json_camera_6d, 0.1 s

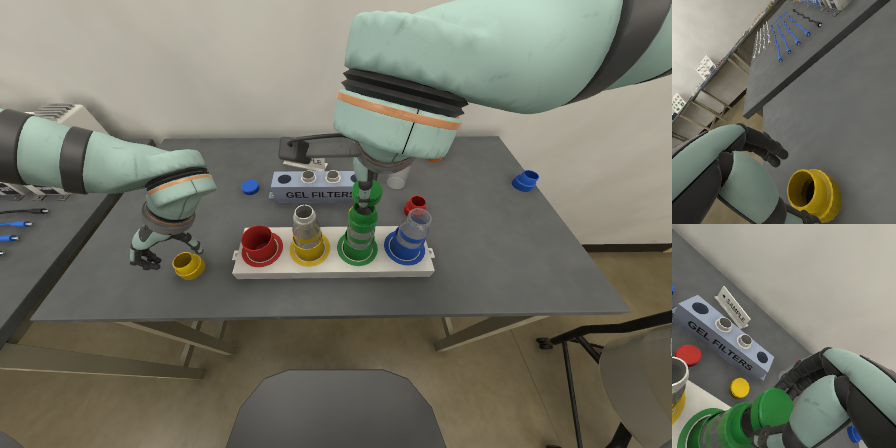R 44 -55 336, 0 59 81, 18 -80 58, 36, tips 13 10 104, 18 58 105, 3 59 105. L -307 61 431, 0 59 81, 94 -27 20, 63, tips 12 -1 104, 17 -77 106, 3 -77 105. Base. Head 0 43. Camera 443, 0 -59 -81
{"right": {"position": [0.044, -0.055, 0.336], "rotation": [-0.984, -0.145, 0.100, 0.177, -0.796, 0.579], "gripper": 0.036, "thumb": [0.013, 0.010, 0.104], "index": [0.018, 0.058, 0.105], "middle": [0.003, 0.059, 0.105]}, "left": {"position": [-0.307, 0.061, 0.431], "rotation": [-0.338, -0.759, 0.556, 0.941, -0.274, 0.198], "gripper": 0.063, "thumb": [0.012, -0.001, 0.104], "index": [0.017, -0.077, 0.106], "middle": [0.003, -0.077, 0.105]}, "base": [0.000, 0.000, 0.000], "head": [0.000, 0.751]}

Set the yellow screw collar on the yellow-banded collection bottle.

{"right": {"position": [0.045, -0.046, 0.349], "rotation": [-0.984, -0.145, 0.100, 0.176, -0.796, 0.579], "gripper": 0.021, "thumb": [0.015, 0.044, 0.095], "index": [0.017, 0.039, 0.099], "middle": [0.004, 0.045, 0.100]}, "left": {"position": [-0.305, 0.071, 0.446], "rotation": [-0.338, -0.760, 0.555, 0.941, -0.273, 0.199], "gripper": 0.063, "thumb": [0.012, -0.001, 0.104], "index": [0.017, -0.077, 0.105], "middle": [0.003, -0.077, 0.105]}, "base": [0.000, 0.000, 0.000], "head": [0.000, 0.751]}
